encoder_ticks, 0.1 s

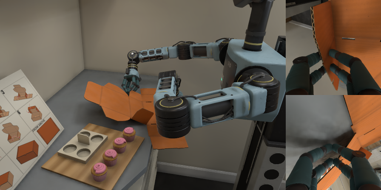R joints 70 47 -80 50 -48 82 20, 557 -266 890, -4 75 -66, -89 27 37, 0, tips 19 -8 130, 19 4 129, -19 6 130, -19 -7 130. L joints 81 30 -93 120 -86 61 97, 296 -55 921, -22 -45 -86, 95 10 -30, 0, tips 19 -3 128, 19 -15 129, -19 -14 129, -19 -2 128. Torso joints 681. Base. Camera 333 898 1463, 11 -89 -45, -99 -14 3
2846,2582,1142,2621,1497,2985,2279,0,19,-8,130,19,4,129,-19,6,130,-19,-7,130,2973,2391,991,3418,1072,2740,3147,0,19,-3,128,19,-15,129,-19,-14,129,-19,-2,128,681,0,0,2048

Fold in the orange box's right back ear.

2844,2565,1133,2590,1519,3023,2367,1,19,-6,130,19,2,129,-19,3,128,-19,-3,128,2971,2390,992,3415,1072,2737,3141,0,18,-18,119,19,25,95,-19,25,95,-19,-37,95,681,0,0,2048
